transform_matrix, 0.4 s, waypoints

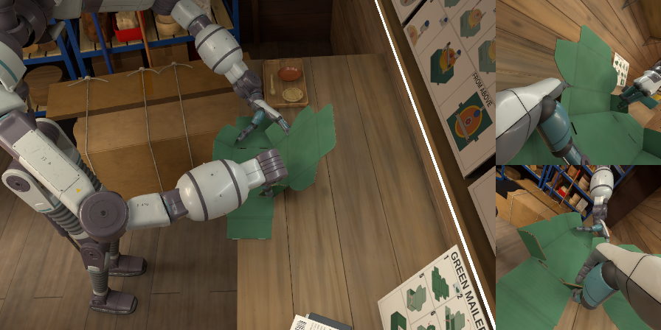R 748 -134 61, 12 2 -99, -15 99 0, 3, tips 22 41 152, 24 75 153, 8 54 92. L 723 99 31, -16 -86 -49, -98 18 0, 119, tips 22 32 141, 30 -148 142, 6 -148 143. Base. Camera 826 -1171 1278, -9 68 -73, 100 8 -5
right matrix: -0.981 -0.149 0.122 0.748 -0.148 0.989 0.019 -0.134 -0.123 0.000 -0.992 0.061; gripper: 0.003; thumb: 0.022 0.041 0.152; index: 0.024 0.075 0.153; middle: 0.008 0.054 0.092
left matrix: -0.086 -0.984 -0.159 0.723 -0.481 0.181 -0.858 0.099 0.872 0.003 -0.489 0.031; gripper: 0.119; thumb: 0.022 0.032 0.141; index: 0.030 -0.148 0.142; middle: 0.006 -0.148 0.143
base: 0.000 0.000 0.000

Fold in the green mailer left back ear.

right matrix: -0.981 -0.148 0.122 0.748 -0.147 0.989 0.018 -0.134 -0.123 0.000 -0.992 0.061; gripper: 0.012; thumb: 0.021 0.035 0.153; index: 0.023 0.081 0.155
left matrix: -0.087 -0.983 -0.159 0.723 -0.482 0.181 -0.857 0.099 0.872 0.003 -0.489 0.030; thumb: 0.022 0.031 0.141; index: 0.030 -0.147 0.142
